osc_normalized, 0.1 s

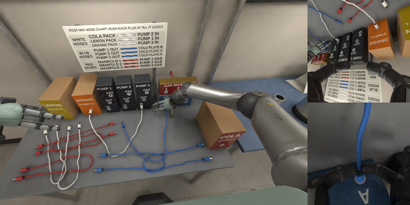R 691 -166 34, 40 19 -90, -1 98 20, 3, tips 0 -11 126, 23 86 141, 0 10 130, -23 86 141. L 492 386 333, 54 -39 -74, 58 81 0, 26, tips 0 23 129, 23 -103 129, 0 -21 130, -23 -103 129. Base. Camera 131 -9 738, 66 -9 -74, -13 -99 0

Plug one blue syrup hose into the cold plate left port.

[-0.004, -0.003, 0.005, 0.000, 0.000, 0.000, 0.56, 0.000, -0.015, 0.003, 0.000, 0.009, -0.005, 0.000, 0.014, 0.001, 0.000, 0.012, -0.006, 0.002, 0.001, -0.001, 0.000, 0.000, 0.000, 0.59, 0.000, 0.000, 0.000, 0.000, 0.000, 0.000, 0.000, 0.000, 0.000, 0.000, 0.000, 0.000, 0.000, 0.000, 0.000]
